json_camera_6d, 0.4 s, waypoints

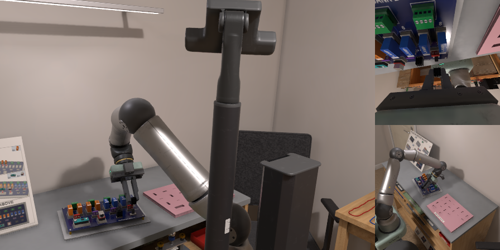R -187 248 1182, 28 85 -43, 90 -8 43, 17. Base. Camera 625, 4 -97 -25
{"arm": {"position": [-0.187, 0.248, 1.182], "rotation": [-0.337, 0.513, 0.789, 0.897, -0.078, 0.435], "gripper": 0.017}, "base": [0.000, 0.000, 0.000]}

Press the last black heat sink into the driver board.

{"arm": {"position": [-0.189, 0.261, 1.184], "rotation": [-0.339, 0.517, 0.786, 0.894, -0.081, 0.440], "gripper": 0.000}, "base": [0.000, 0.000, 0.000]}
